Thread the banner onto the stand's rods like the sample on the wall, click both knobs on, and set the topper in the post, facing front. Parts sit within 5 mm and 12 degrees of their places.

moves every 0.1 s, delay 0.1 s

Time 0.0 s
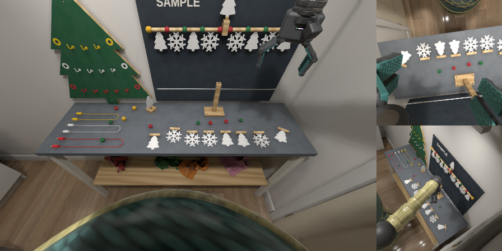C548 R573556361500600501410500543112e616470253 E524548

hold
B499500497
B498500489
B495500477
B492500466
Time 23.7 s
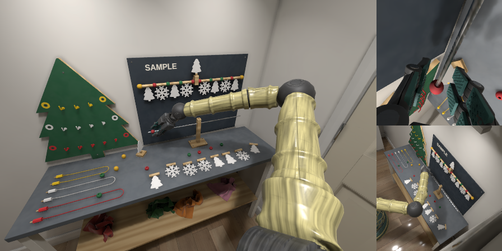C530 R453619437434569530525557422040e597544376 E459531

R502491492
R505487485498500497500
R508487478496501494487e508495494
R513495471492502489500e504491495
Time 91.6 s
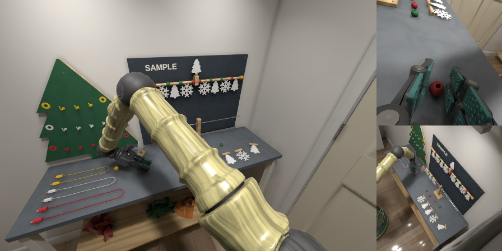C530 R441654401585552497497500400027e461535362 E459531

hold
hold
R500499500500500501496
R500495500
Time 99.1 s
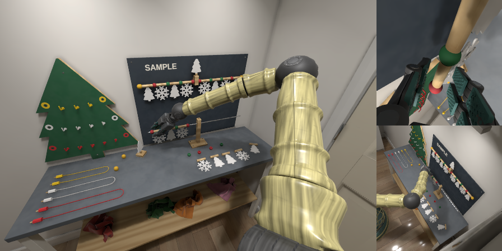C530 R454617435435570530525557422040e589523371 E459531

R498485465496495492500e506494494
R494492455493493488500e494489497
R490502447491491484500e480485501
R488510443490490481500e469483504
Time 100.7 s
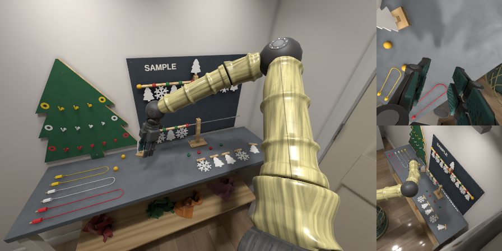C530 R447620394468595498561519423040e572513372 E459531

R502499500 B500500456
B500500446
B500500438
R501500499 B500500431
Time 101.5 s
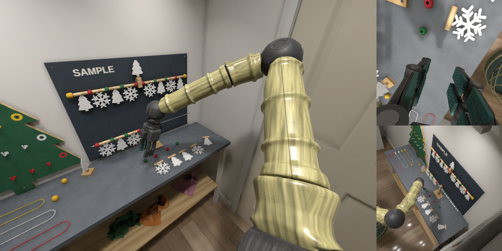C530 R448620395467595498561519423040e576513370 E459531

B500500436
B500500443
B500500453
R498499499 B500500465
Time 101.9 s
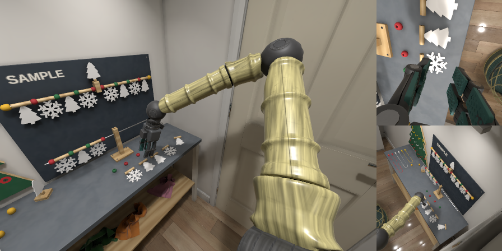C530 R448620395467594498561519423040e574513371 E459531

B500500477
R498500499
R498500499
hold
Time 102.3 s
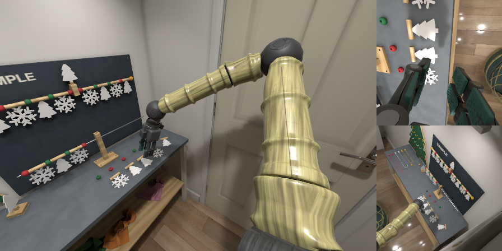C530 R447620394467594498561519423040e571513372 E459531

R499500500
hold
hold
hold
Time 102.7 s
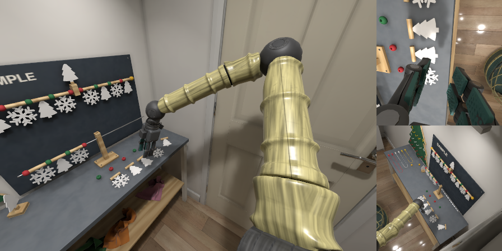C530 R447620394467595498561519423040e571513372 E459531

hold
E511500
E536499
E569499
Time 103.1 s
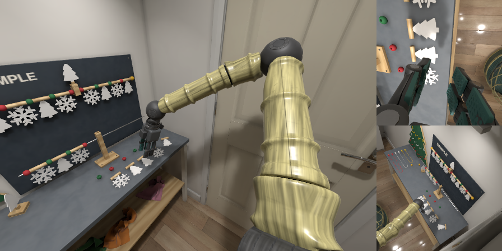C530 R451620396467595499559519422040e574513371 E461531

E596499
E608499
E598499
E570499
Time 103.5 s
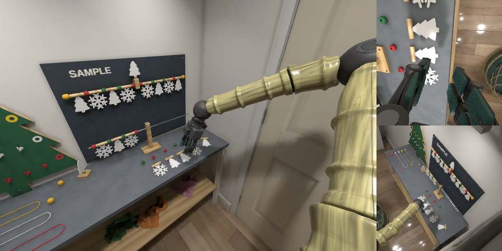C530 R520620400470595512524519405040e624513330 E483530

hold
hold
hold
hold
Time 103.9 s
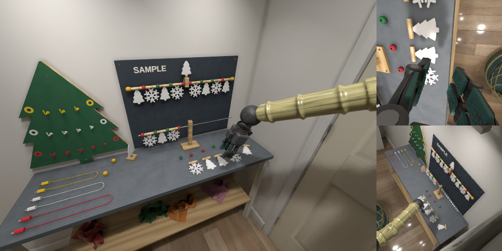C530 R551620394472595517507519402040e640513305 E494530

hold
hold
hold
hold
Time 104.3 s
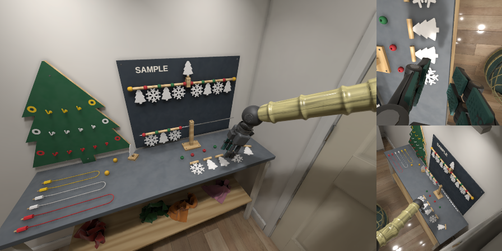C530 R551620393472595517506519402040e640513305 E494530

R497503504499499499487
R493507509497498497500
R488513516494496494500
R483518523492494491500
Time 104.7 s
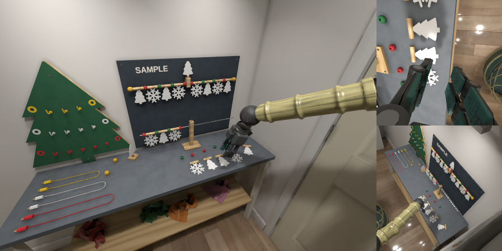C530 R549623396475596513509516402027e634513312 E494530

R478523530490492489500
R475527534489491488500
R475530535488491488500e439522554
R476529533489491489500e441527549
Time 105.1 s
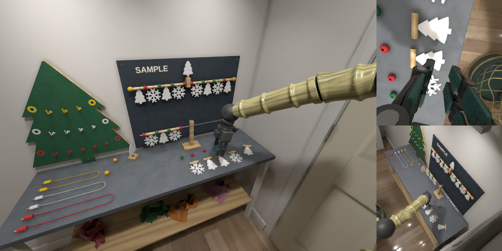C530 R540633410491599494522497403027e609519336 E494530

R480529527491492490500e448528540
R485528522494494492500
R491526515496497495500
R495521509498498497500
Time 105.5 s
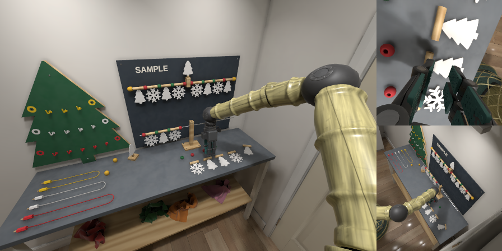C530 R533646422505598480531480407027e591530351 E494530

R499514504
R499508502
R500504501
hold
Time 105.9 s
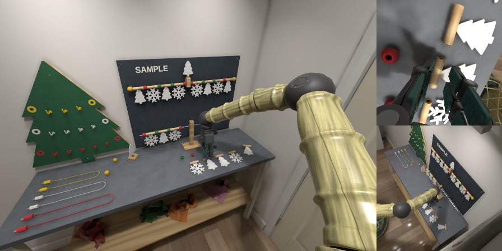C530 R532652424507597479532478408027e588533353 E494530

hold
hold
hold
hold
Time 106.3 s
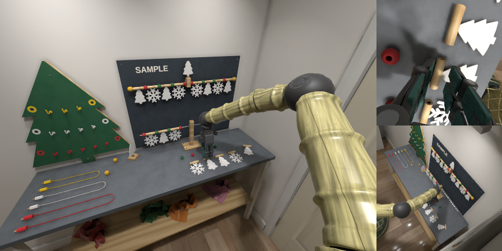C530 R532652424507598479532478408027e588533353 E494530

R501499500
hold
hold
hold
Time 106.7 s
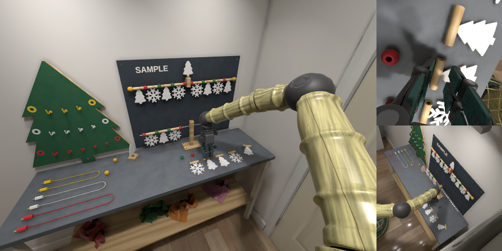C530 R532652424507598479532478408027e588533353 E494530

hold
R499501499
R498502499499499499500
R498502499
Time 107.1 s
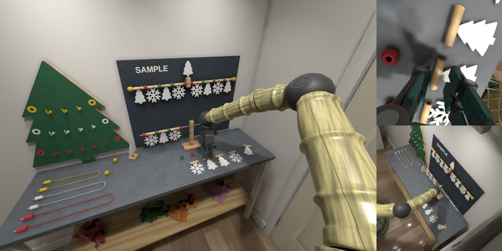C530 R532653424507598479532478408027e587534353 E494530

R498502499
R499503498
R499504499
R499505500
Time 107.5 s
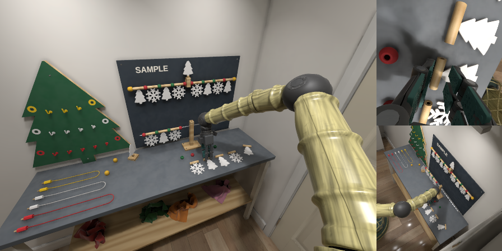C530 R531654423508597478532477408027e587534354 E494530

R499505500
R500505500
R500504500
R500504499
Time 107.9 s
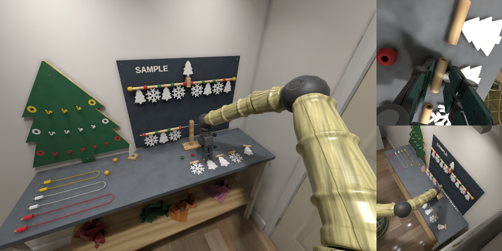C530 R531656423508597478532477408027e586535354 E494530

R499504499
R500500499
hold
hold
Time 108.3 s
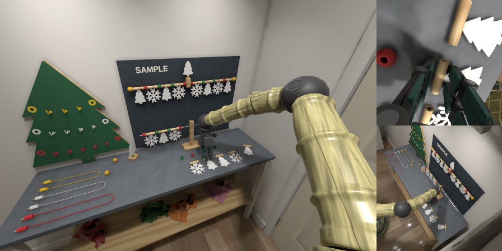C530 R531656423508597479532477408027e586535354 E494530

hold
R499500500
hold
R500500500500500500483
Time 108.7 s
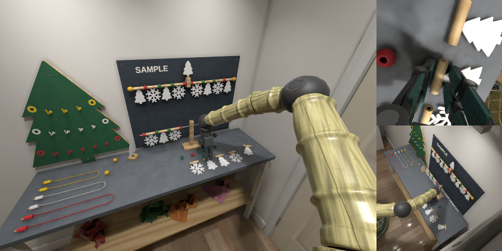C530 R531656423508597478532477408027e586535354 E494530

hold
hold
hold
hold
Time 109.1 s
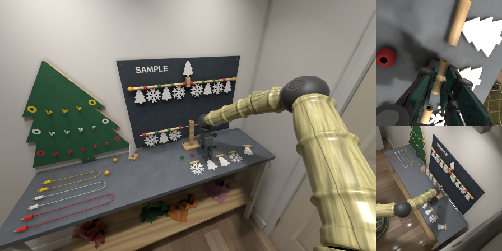C530 R531656423508597478532477408015e586535354 E494530

hold
R500498500
R500495500
R499488500
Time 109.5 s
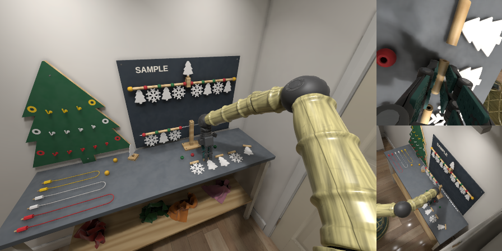C530 R531656423508597478532477408015e586535354 E494530

R499480499
R500475500
R500475500
R500483500
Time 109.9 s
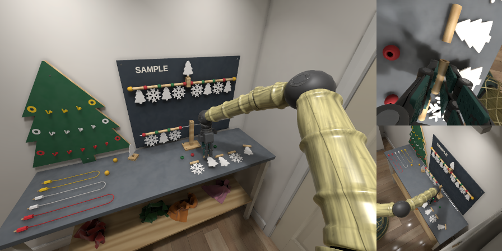C530 R531647423508597479532477408015e587529352 E494530

R500492500
hold
hold
hold
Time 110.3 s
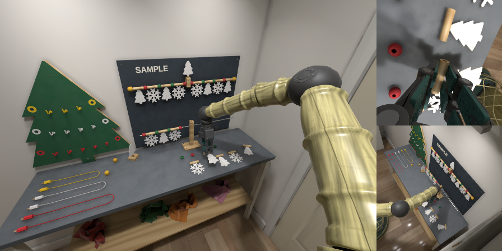C530 R531644423508597478532477408015e587528351 E494530

hold
R499500500
hold
R499500500
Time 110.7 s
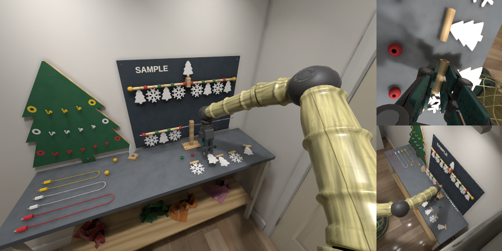C530 R531644423508597478532477408015e587528351 E494530

hold
hold
Re504503500
Re509508501
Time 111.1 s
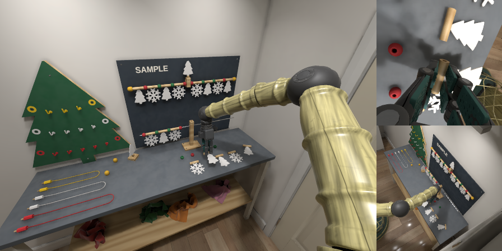C530 R531644423508597479532477408015e588529351 E494530

R500500499e513512501
Re515515502
R497499499
R492498499502500501500
